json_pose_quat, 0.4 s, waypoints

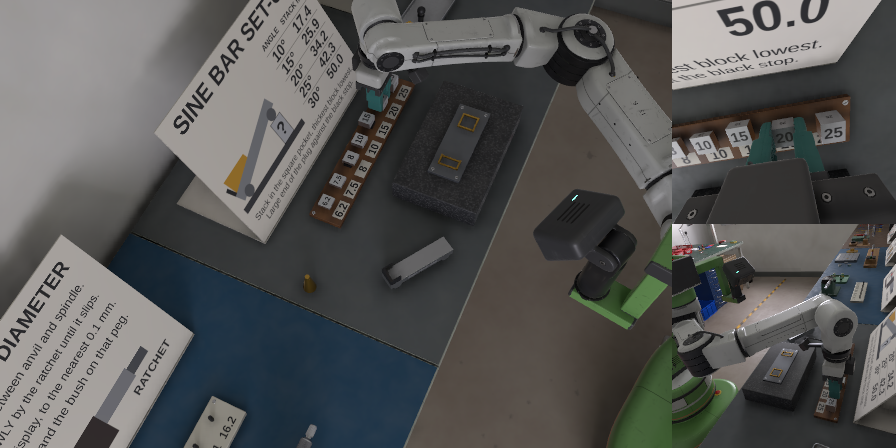R 952 1 38, 0 0 -100, 17 -98 0, 23. Camera 455 697 1175, 32 -33 -89, -81 -58 -7
{"arm": {"position": [0.952, 0.001, 0.038], "rotation": [0.002, 0.996, 0.087, 0.001], "gripper": 0.023}}

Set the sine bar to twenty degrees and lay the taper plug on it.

{"arm": {"position": [0.941, -0.001, 0.068], "gripper": 0.000}}
